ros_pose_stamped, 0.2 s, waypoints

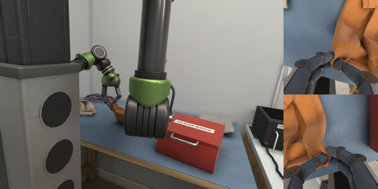R 365 -70 132, 0 0 -100, -27 -96 0, 0, tips 0 -13 144, 12 0 145, -12 1 145. L 366 78 132, -1 0 -100, 25 -97 -1, 0, tips 0 13 144, 12 -1 145, -12 -1 146. Base. Camera -326 -361 397, 90 36 -25, 39 -92 7
right_pose: {position: {x: 0.3649, y: -0.0701, z: 0.1319}, orientation: {x: -0.991, y: 0.137, z: 0.002, w: 0.002}}
right_gripper: {position: 0.0000}
right_thumb: {thumb_x: 0.0000, thumb_y: -0.0130, thumb_z: 0.1436}
right_index: {index_x: 0.0115, index_y: 0.0004, index_z: 0.1453}
right_middle: {middle_x: -0.0115, middle_y: 0.0009, middle_z: 0.1454}
left_pose: {position: {x: 0.3660, y: 0.0780, z: 0.1320}, orientation: {x: -0.992, y: -0.126, z: 0.003, w: 0.002}}
left_gripper: {position: 0.0000}
left_thumb: {thumb_x: 0.0000, thumb_y: 0.0126, thumb_z: 0.1439}
left_index: {index_x: 0.0115, index_y: -0.0011, index_z: 0.1454}
left_middle: {middle_x: -0.0115, middle_y: -0.0007, middle_z: 0.1462}
base: {forward: 0.0000, left: 0.0000, turn_left: 0.000}

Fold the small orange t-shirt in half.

right_pose: {position: {x: 0.3889, y: -0.0724, z: 0.1494}, orientation: {x: -0.991, y: 0.137, z: 0.001, w: 0.001}}
right_thumb: {thumb_x: 0.0000, thumb_y: 0.0080, thumb_z: 0.1328}
right_index: {index_x: 0.0115, index_y: -0.0158, index_z: 0.1364}
right_middle: {middle_x: -0.0115, middle_y: -0.0158, middle_z: 0.1362}
left_pose: {position: {x: 0.3912, y: 0.0797, z: 0.1495}, orientation: {x: -0.992, y: -0.126, z: 0.002, w: 0.003}}
left_gripper: {position: 0.0004}
left_thumb: {thumb_x: 0.0000, thumb_y: -0.0094, thumb_z: 0.1323}
left_index: {index_x: 0.0115, index_y: 0.0154, index_z: 0.1366}
left_middle: {middle_x: -0.0115, middle_y: 0.0174, middle_z: 0.1359}
